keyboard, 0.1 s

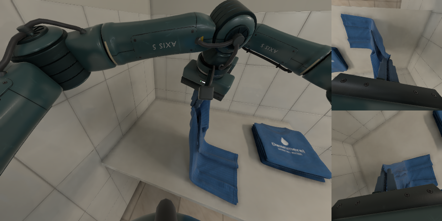R 198 197 506, -1 90 43, 85 24 -47, 5. L 94 200 314, -5 94 35, -84 -23 49, 3. Base. Head 0 36. Camera 1445, 0 59 81, 100 0 0

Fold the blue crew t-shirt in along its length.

R> r4 s1 e1 L> a2 r4 w1
